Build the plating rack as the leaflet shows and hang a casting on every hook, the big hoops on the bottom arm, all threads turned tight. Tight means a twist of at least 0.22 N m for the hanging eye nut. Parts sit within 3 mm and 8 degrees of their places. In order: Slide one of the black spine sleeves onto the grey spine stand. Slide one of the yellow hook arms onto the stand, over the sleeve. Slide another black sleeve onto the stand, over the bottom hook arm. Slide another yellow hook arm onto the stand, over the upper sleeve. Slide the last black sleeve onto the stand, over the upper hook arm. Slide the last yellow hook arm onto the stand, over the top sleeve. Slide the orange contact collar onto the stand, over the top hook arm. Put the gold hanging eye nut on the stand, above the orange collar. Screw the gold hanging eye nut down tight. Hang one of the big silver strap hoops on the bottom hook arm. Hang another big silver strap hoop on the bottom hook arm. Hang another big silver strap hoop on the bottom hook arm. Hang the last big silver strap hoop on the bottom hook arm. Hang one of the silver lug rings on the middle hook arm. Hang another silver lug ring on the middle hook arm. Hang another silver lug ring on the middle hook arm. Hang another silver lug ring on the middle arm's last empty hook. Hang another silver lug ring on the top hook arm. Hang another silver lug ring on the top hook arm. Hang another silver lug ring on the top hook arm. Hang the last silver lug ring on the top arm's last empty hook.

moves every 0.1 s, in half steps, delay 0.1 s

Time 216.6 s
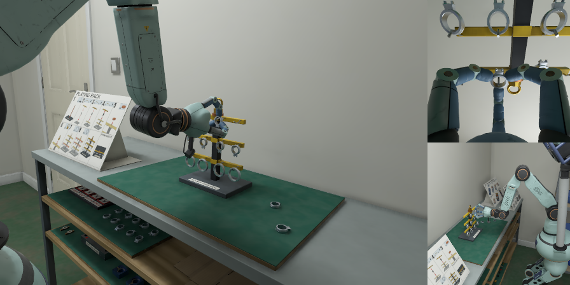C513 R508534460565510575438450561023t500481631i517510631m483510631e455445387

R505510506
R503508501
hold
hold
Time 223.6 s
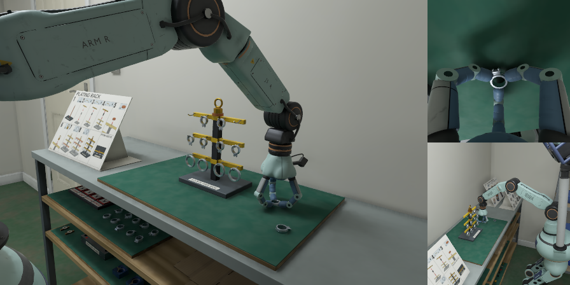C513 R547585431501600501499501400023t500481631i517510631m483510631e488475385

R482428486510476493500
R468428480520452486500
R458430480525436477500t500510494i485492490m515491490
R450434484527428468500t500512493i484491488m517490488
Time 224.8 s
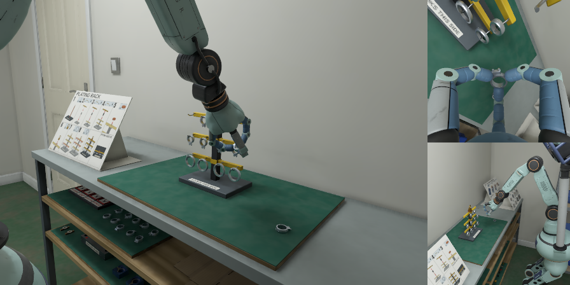C513 R518546431545578544589464473023t500481631i517510631m483510631e452429363

R427464543491438438500
R432472548487444435500
R432476552484446428500
R435480555481452427500
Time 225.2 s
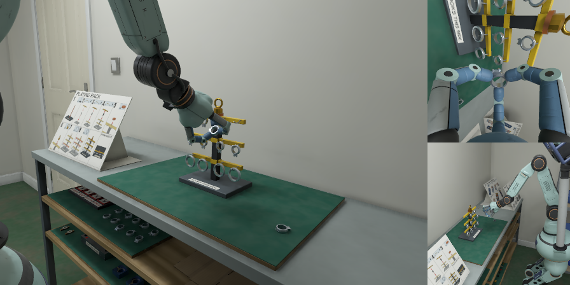C513 R503537440553558562565425515023t500481631i517510631m483510631e445427362

R439484558478460424500
R444490560474466422500
R447492565473470420500
R448494569476474421500
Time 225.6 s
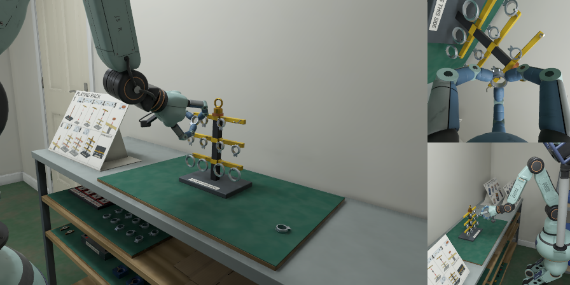C513 R489533453560538571506410543023t500481631i516510631m483510631e442431372

R455500568482482429500
R465502567488488442500
R478504557495494461500
R492504539500498480500
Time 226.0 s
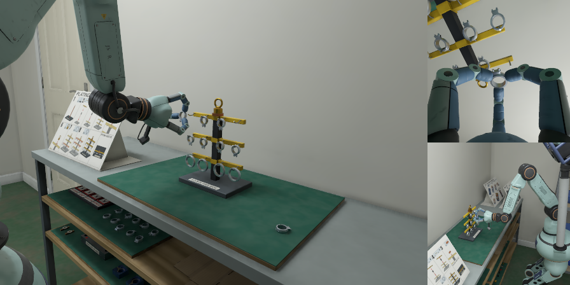C513 R479532470564514576452431553023t500481631i517510631m483510631e438443391

R499504522501498493500t500511493i484491489m517491487
R499502507t500508495i488494492m513493491
R498500501502500499500
hold
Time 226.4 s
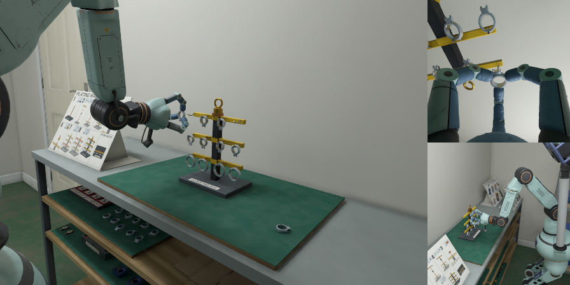C513 R478532474564510576447433553023t500481631i517510631m483510631e438445394

hold
R511500510
R523500520500502500500
R524504522
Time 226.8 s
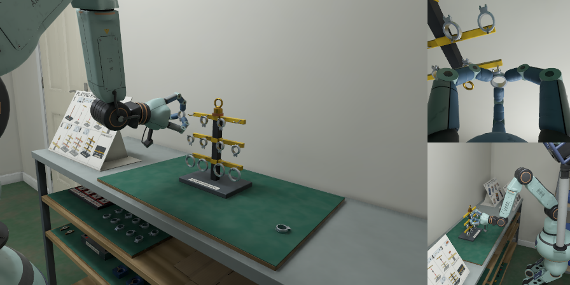C513 R479532475564509576447433552023t500481631i517510631m483510631e438446394

R521506521
R516508519
R514508516
R510510511
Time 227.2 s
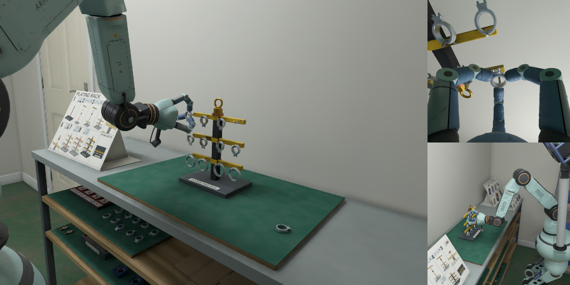C513 R484533480565509576448433553023t500481631i517510631m483510631e440448396

R505512506
hold
hold
hold
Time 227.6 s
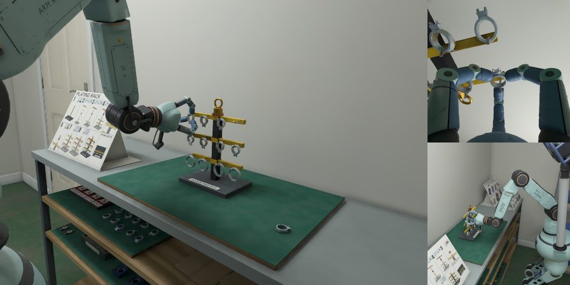C513 R485535481565509576448433553023t500481631i517510631m483510631e441450398

Rt500504498i493497497m507496496
Rt500499500i499500500m501500500
Rt500498500i502501500m498501500
Rt500496500i504502500m497502500
Rt500493500i506503500m494503500
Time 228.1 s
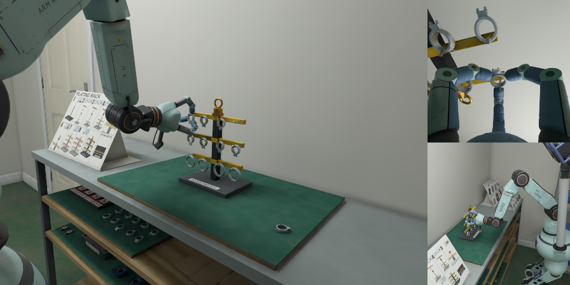C513 R485535481565509576448433553026t500479632i518510632m482511632e441450397

Rt500493501i506503501m494503501
Rt500496501i504502501m497502501
hold
hold
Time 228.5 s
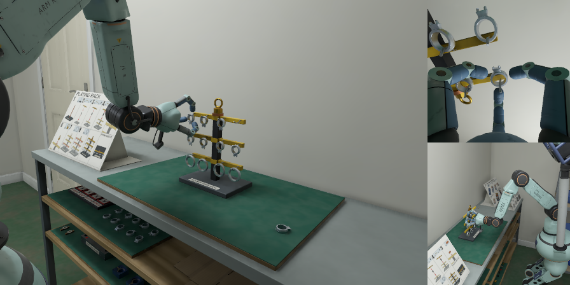C513 R485535481565509576448433553039t500472632i524513632m476514632e441450397

hold
R495500494
R485498483
R478494466500500504500
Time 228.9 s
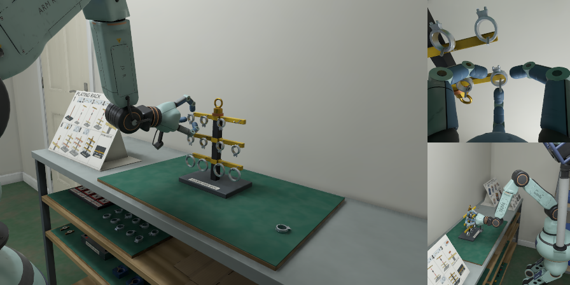C513 R485535481565509576448433553039t500472633i524514632m476514632e441450397

R474492446499500512500
R486494427503504530500
R510500418510510555500
R531506417519516573500
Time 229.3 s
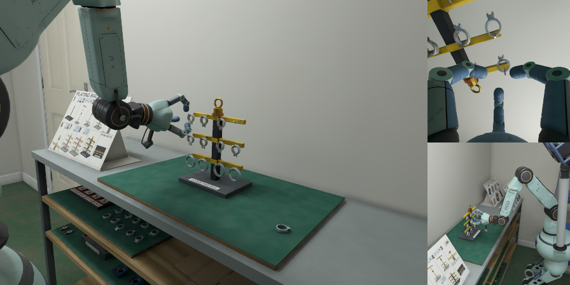C513 R480534467564519575461424552039t500472633i524514632m476514632e439439387

R543512422523524582500
R549514426525532586500
R552516427527538585500
R554518431527544580500
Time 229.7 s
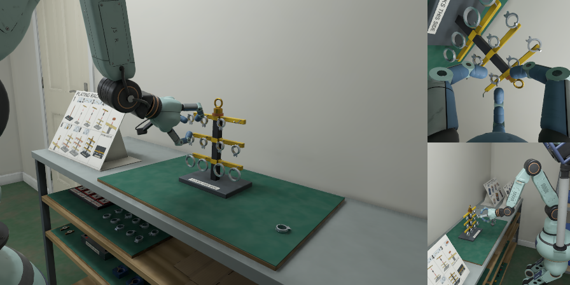C513 R489537452559541570515410540039t500472633i524514632m476514632e442432374

R558522431524550579500
R561526432522554574500
R563528433518560571500
R563530437514566567500
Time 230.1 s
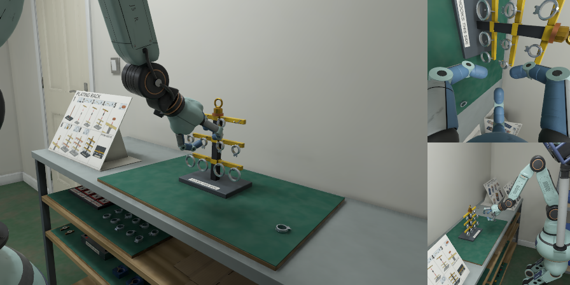C513 R501542436552562559573432506039t500472633i524514632m476514632e446428364

R566532438511570561500
R567534440509574557500
R566536442509578556500
R566540447509580556500
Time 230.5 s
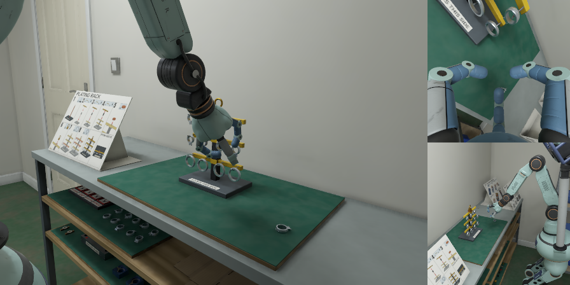C513 R515550422544580541587474457039t500472633i524514632m476514632e452429361

R563542450510576555500
R561544451509578553500
R557544457507580552500
R555544463499584549500
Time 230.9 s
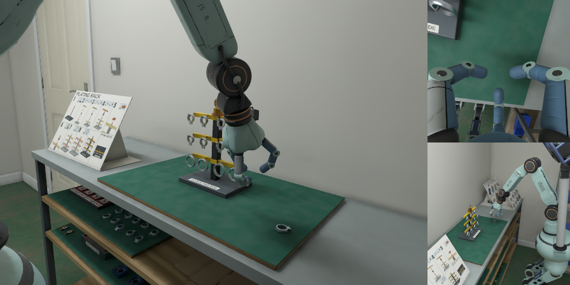C513 R528559411527593526550510414039t500472633i524514632m476514632e464435363

R552544469487582542500
R549548473480574532500
R545550479478564524500
R535544486483546515500
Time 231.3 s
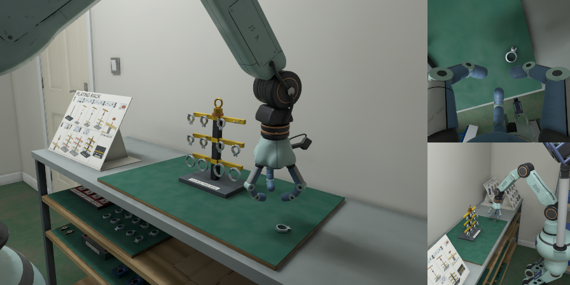C513 R539570403506599509487510401039t500472633i524514632m476514632e479448367

R523534492490524507500
R512522497496508502500
hold
hold
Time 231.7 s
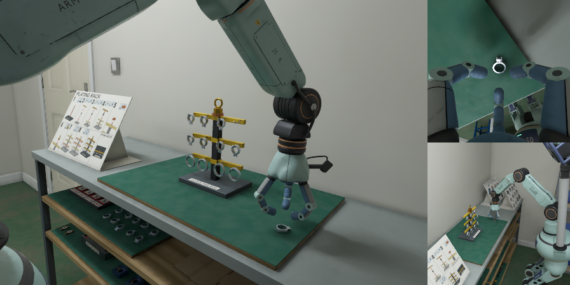C513 R545577400499600500465499406039t500472633i524514632m476514632e487458370

hold
R500500500
R499508498
R496524497501500497500
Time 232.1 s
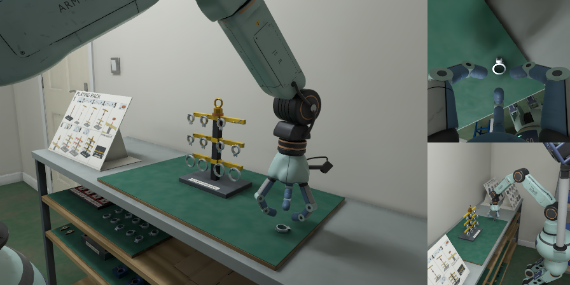C513 R545578400500600500465500406039t500472633i524514632m476514632e487458370

R495536498501498497500
R496540500
R500534500
R500524500
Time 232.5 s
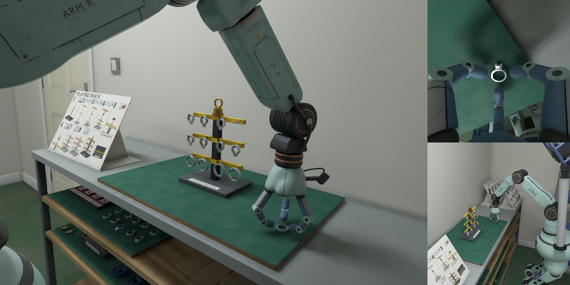C513 R544586400501600500466500406039t500472633i524514632m476514632e489462371

R500512500
R500504500
Rm499500500
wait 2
Rt500512500i490495500m510494500
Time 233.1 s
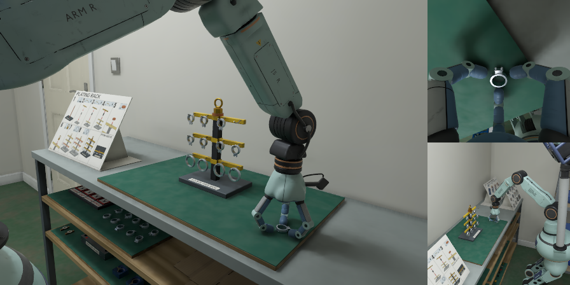C513 R544588400501600500466501406039t500472633i524513632m476514632e489463372

Rt500507497i492496496m508496496
Rt500512493i484491490m515491490
Rt500512492i483490487m516491488
R500492500i485491490m514492491
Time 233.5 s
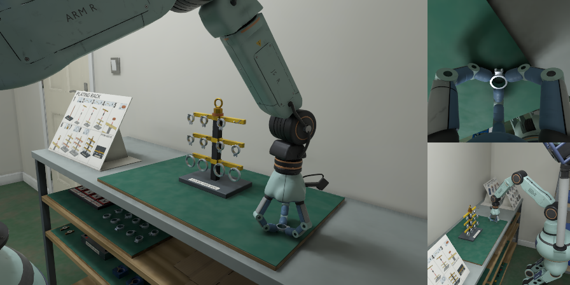C513 R544588400501600500466501406024t500480630i517510630m483510629e489463372

R500478500
R498462501501494497500i484491489m515491490
R496448502506484493500t500512493i484490489
R491446504509466487500i484490488m516491489
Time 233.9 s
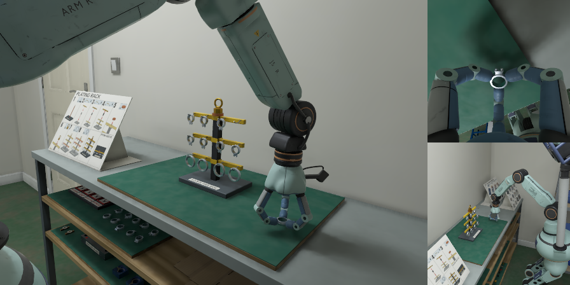C513 R544582400502600501470502405023t500481631i517510630m483510630e488460371

R486454509512444479500t500513492i483489487m517490488
R484462512511428473500
R480466514507420463500
R479468517497418457500
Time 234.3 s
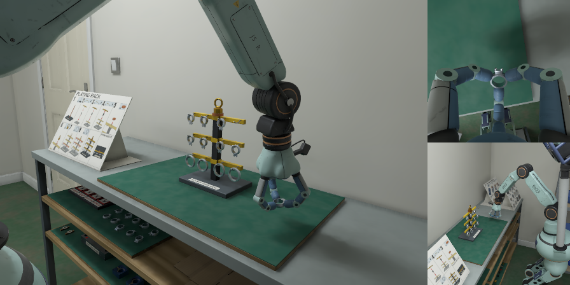C513 R541572402517598514516511402023t500481631i517510631m484510630e479448367

R477466517489418454500
R475466523486418451500
R473464526483418450500
R472464529483422450500
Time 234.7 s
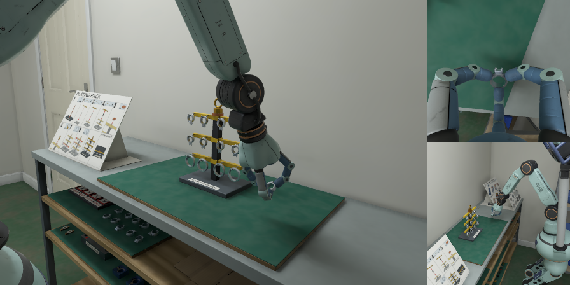C513 R536563408541587526575483436023t500480631i517510631m484510630e467438365

R469462532484420448500
R468460535483422446500
R467460538483424444500
R468462540481430441500
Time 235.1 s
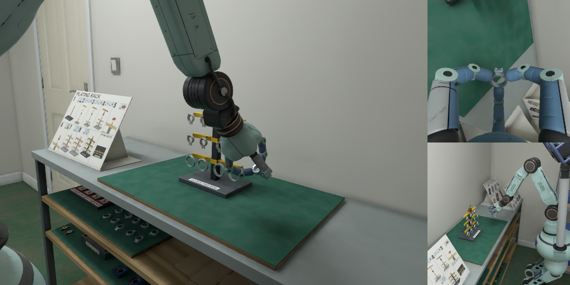C513 R529554416554572544582444490023t500480631i517510631m484510630e460433363

R468464540478434435500
R469464541475440432500
R469466541470444428500
R470468540469450424500
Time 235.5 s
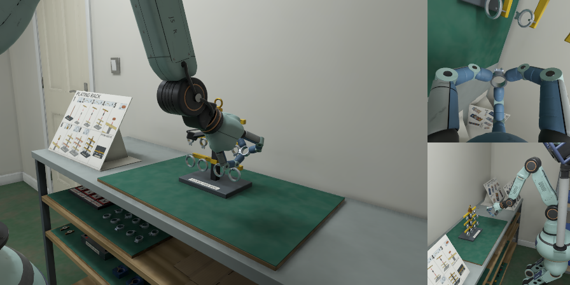C513 R523546425561554558545416531023t500480631i517510631m484510630e458433365

R471468542468454422500
R472468544469458420500
R476472542471464421500
R478474543473470424500
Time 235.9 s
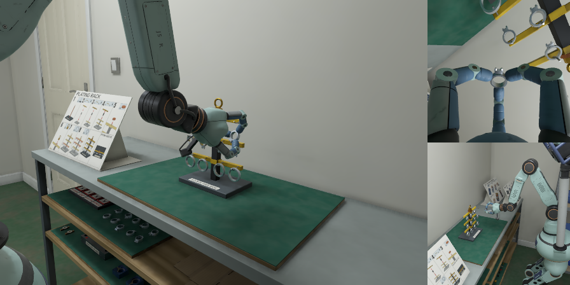C513 R517538434566532569479420557023t500480631i517510631m484510630e458435370

R482476542479476432500
R488480535488484451500
R493486528494492468500
R499492516499496483500
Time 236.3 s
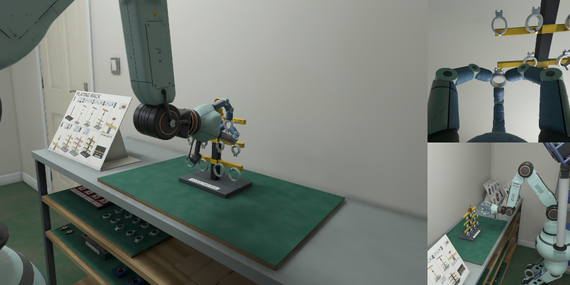C513 R513533443564513575440447560023t500480631i517510631m484510630e459440377

R501498506
hold
R500500500
Rm516489488
R505500506
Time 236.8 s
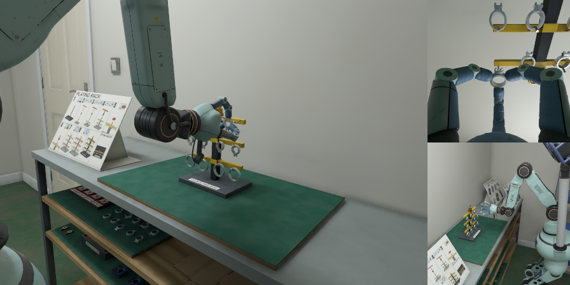C513 R513532444564510576437450559023t500480631i517510631m484510630e460442379

R515500517497504504500
R522502523
R520504524498502501500
R519508522
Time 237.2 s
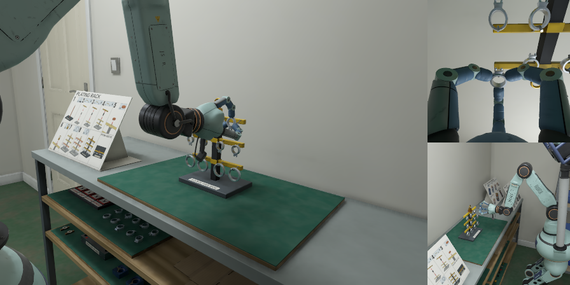C513 R516532447565511575439450561023t500480631i517510631m484509631e460442379

R517508521
R511510515
R506510508
R504510503
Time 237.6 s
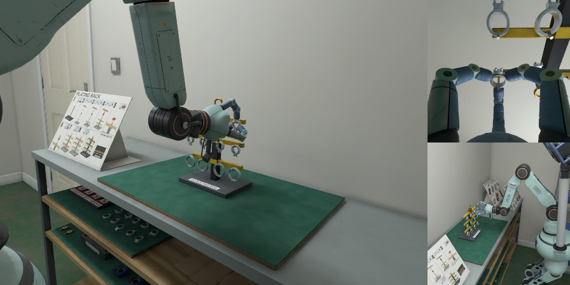C513 R520534452566512575439450561023t500480631i517510631m484509631e462445382

hold
hold
hold
Rt500507496i491494494m509494494
Rt500499500i499500500m501500500
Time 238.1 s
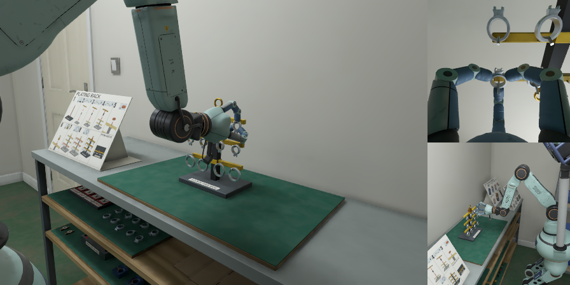C513 R520535452566512575439450561023t500480631i517510631m483509631e462446382

Rt500498500i502501500m498501500
Rt500496500i504502500m496502500
Rt500494500i506503500m494503500
Rt500494501i506503501m494504501
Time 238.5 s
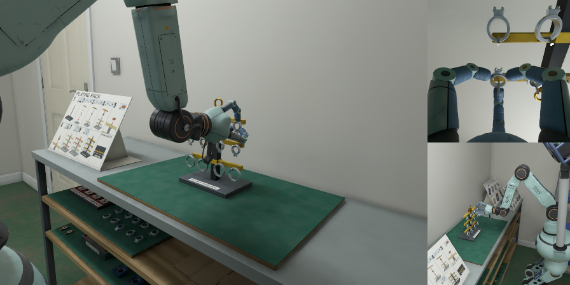C513 R520535452566512575439450562029t500477631i520511631m481511631e462446382

Ri503502501m496503501
Ri501501501m498501501
R495498494
R485496483
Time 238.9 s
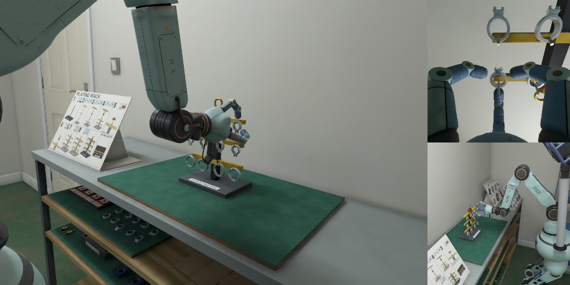C513 R520535452566512575439450562040t500472632i524514632m476514632e462446382

R465492472495500504500
R442490466487498510500
R423492468483498515500
R415494478480498518500
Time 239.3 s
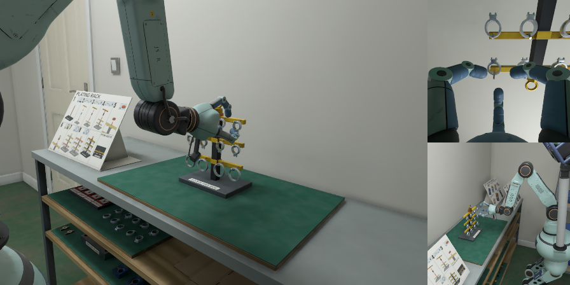C513 R510534445564520574441451564040t500472632i524514632m476514632e457440378

R427496490483498515500
R448498493491498509500
R471500496495498504500
hold
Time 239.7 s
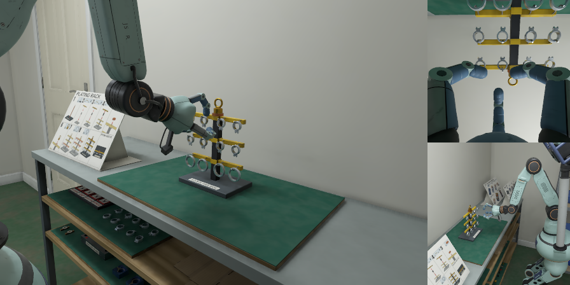C513 R496534443561532572444452568040t500472632i524514632m476514632e447431371

hold
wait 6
R498500501
hold
R500500500
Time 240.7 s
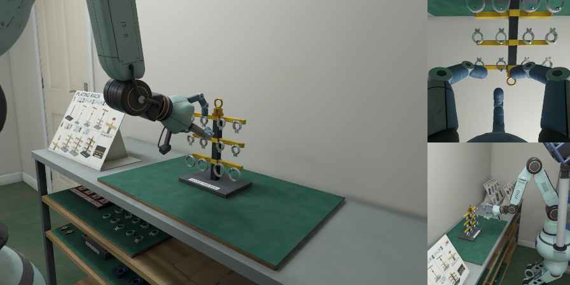C513 R496534443560533572444453568040t500472632i524514632m476514632e446431371

hold
hold
hold
hold
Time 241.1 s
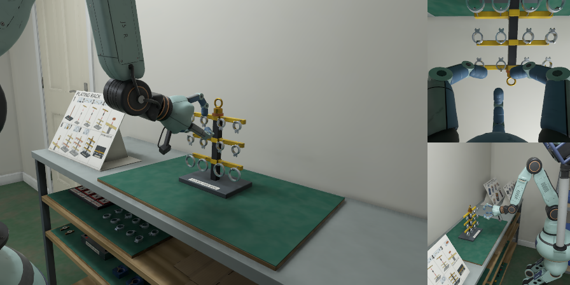C513 R496534443560533572444453568040t500472632i524514632m476514632e446431371

done
